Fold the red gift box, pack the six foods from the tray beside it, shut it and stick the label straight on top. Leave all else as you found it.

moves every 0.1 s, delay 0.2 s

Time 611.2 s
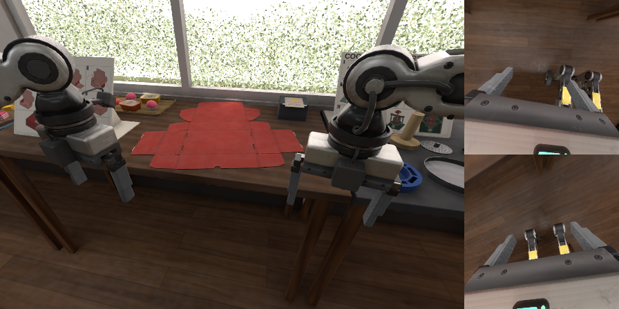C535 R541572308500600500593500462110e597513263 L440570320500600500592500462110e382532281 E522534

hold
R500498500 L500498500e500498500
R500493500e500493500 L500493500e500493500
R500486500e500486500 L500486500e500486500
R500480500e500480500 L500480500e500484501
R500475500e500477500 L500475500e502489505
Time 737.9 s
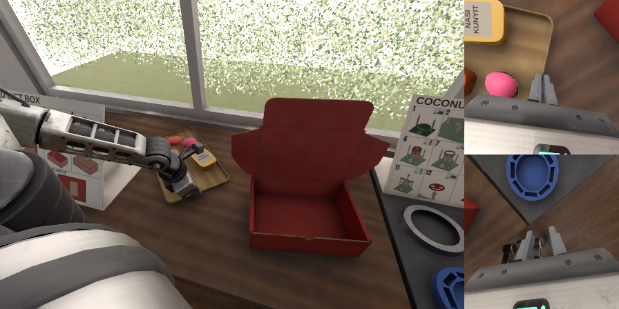C541 R599597250512598513574500433030e615528176 L474628349530592523545508411004e403537314 E542540

L489500470500510500500e490489485
L489500470500509500500e492486487
Re500503499 L490500471500508501500e495485492
L491500472500508501500e497484494
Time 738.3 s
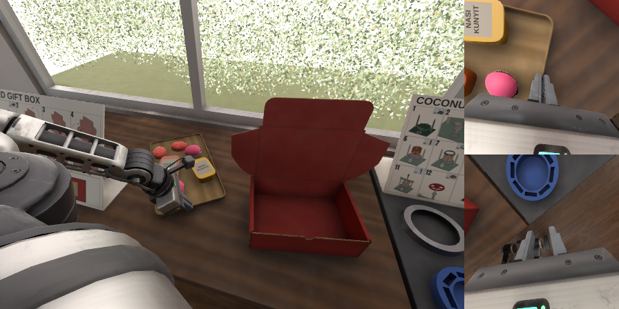C541 R599597251512598513574500433030e615528176 L469628336534592519531508405004e398533307 E542540

L492499476500507501500e498486495
L494499480500505500500e498490495
L496500485500504500500e499494497
L497499489500503500500e500495498
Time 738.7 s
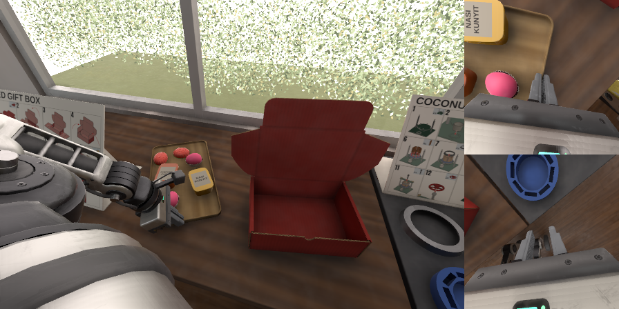C541 R599597250512598513574500433030e615529176 L465628325535592515521508403004e396527304 E542540

L498499494e500496499
L499499498500501500518
hold
hold
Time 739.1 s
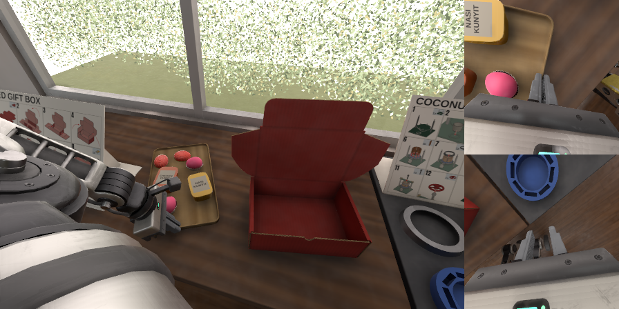C541 R599597250512598513574500433030e615529176 L464628322536592514518508402004e396525303 E542540

hold
L499499500500500501500
L497489500499499502500
L495478500498499503500e504474497
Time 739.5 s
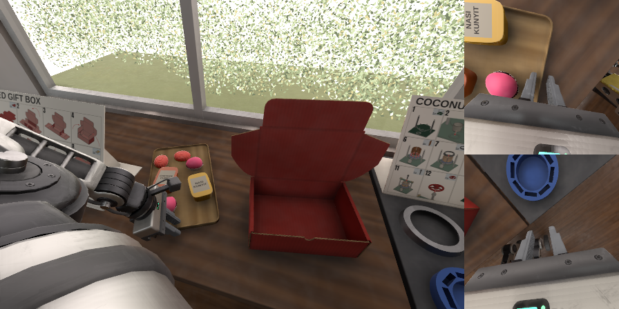C541 R599597251512598513574500433030e615529176 L464628321536592514517508402022e396525303 E542540

L494473499497500504503e512461503
L495476498497500504500e518459507
L498485499498500503500e514474506
L500495500
